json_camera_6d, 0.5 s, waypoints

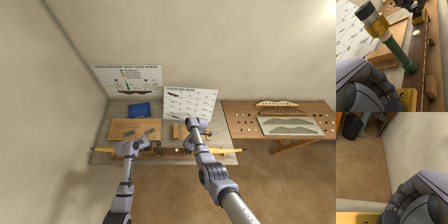R 157 257 850, 1 53 85, -52 73 -45, 23, tips 14 28 124, 22 67 125, 5 65 124, -11 40 63, -27 38 57. L -152 256 850, 0 53 85, -81 49 -31, 28, tips 15 -24 124, 22 -68 125, 5 -67 125, -11 -40 66, -27 -38 59. Base. Head 0 58. Camera 968, 0 -53 -85
{"right": {"position": [0.157, 0.257, 0.850], "rotation": [0.853, 0.440, -0.282, -0.523, 0.726, -0.447], "gripper": 0.023, "thumb": [0.014, 0.028, 0.124], "index": [0.022, 0.067, 0.125], "middle": [0.005, 0.065, 0.124], "ring": [-0.011, 0.040, 0.063], "little": [-0.027, 0.038, 0.057]}, "left": {"position": [-0.152, 0.256, 0.850], "rotation": [0.585, 0.689, -0.429, -0.811, 0.494, -0.313], "gripper": 0.028, "thumb": [0.015, -0.024, 0.124], "index": [0.022, -0.068, 0.125], "middle": [0.005, -0.067, 0.125], "ring": [-0.011, -0.040, 0.066], "little": [-0.027, -0.038, 0.059]}, "base": [0.000, 0.000, 0.000], "head": [0.000, 1.011]}

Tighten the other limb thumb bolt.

{"right": {"position": [0.156, 0.258, 0.849], "rotation": [-0.082, 0.842, -0.534, -0.997, -0.069, 0.044], "gripper": 0.008, "thumb": [0.017, 0.046, 0.119], "index": [0.021, 0.058, 0.123], "middle": [0.005, 0.059, 0.122], "ring": [-0.011, 0.041, 0.058], "little": [-0.027, 0.039, 0.053]}, "left": {"position": [-0.152, 0.255, 0.850], "rotation": [-0.458, 0.753, -0.472, -0.889, -0.391, 0.239], "gripper": 0.008, "thumb": [0.018, -0.062, 0.110], "index": [0.020, -0.046, 0.118], "middle": [0.005, -0.048, 0.117], "ring": [-0.011, -0.040, 0.061], "little": [-0.027, -0.038, 0.055]}, "base": [0.000, 0.000, 0.000], "head": [0.000, 1.011]}
